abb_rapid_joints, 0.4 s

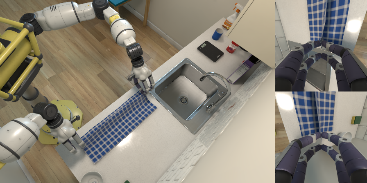R joints 120 42 -112 128 -101 87 -65, 631 -303 1008, 42 -24 -88, 76 -44 48, 0, tips 30 -12 235, 29 12 236, -29 9 235, -29 -9 235. L joints 100 36 -96 83 89 -63 19, 940 225 1010, 42 -24 -87, -76 44 -49, 0, tips 30 12 235, 29 -11 236, -29 -8 235, -29 10 235. Torso joints 605. Camera 961 -420 2160, -6 47 -88, 96 28 8
T_ROB_R: MoveAbsJ [119.6,41.6,-112.2,128.3,-100.6,86.8,-65.2], vmax, fine, tool0;
T_ROB_R: g_MoveTo 0.0;
T_ROB_R: Set_thumb [29.8,-11.9,235.1];
T_ROB_R: Set_index [29.5,11.9,235.8];
T_ROB_R: Set_middle [-29.5,8.8,234.8];
T_ROB_R: Set_ring [-29.5,-9.3,234.8];
T_ROB_L: MoveAbsJ [99.5,35.9,-95.5,83.0,88.7,-63.2,18.6], vmax, fine, tool0;
T_ROB_L: g_MoveTo 0.0;
T_ROB_L: Set_thumb [29.7,12.5,235.4];
T_ROB_L: Set_index [29.5,-11.5,235.6];
T_ROB_L: Set_middle [-29.5,-8.0,235.1];
T_ROB_L: Set_ring [-29.5,10.0,234.7];
Set_torso [605.2];

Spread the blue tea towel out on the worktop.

T_ROB_R: MoveAbsJ [119.6,41.7,-112.1,128.2,-100.4,86.8,-65.4], vmax, fine, tool0;
T_ROB_R: g_MoveTo 0.3;
T_ROB_R: Set_thumb [29.5,27.6,212.3];
T_ROB_R: Set_index [29.5,-45.0,198.9];
T_ROB_R: Set_middle [-29.5,-44.8,199.0];
T_ROB_R: Set_ring [-29.5,44.2,199.2];
T_ROB_L: MoveAbsJ [99.5,35.7,-95.5,82.7,88.8,-63.4,18.4], vmax, fine, tool0;
T_ROB_L: Set_thumb [29.5,-27.3,211.7];
T_ROB_L: Set_index [29.5,44.5,198.9];
T_ROB_L: Set_middle [-29.5,46.1,198.7];
T_ROB_L: Set_ring [-29.5,-42.1,199.7];
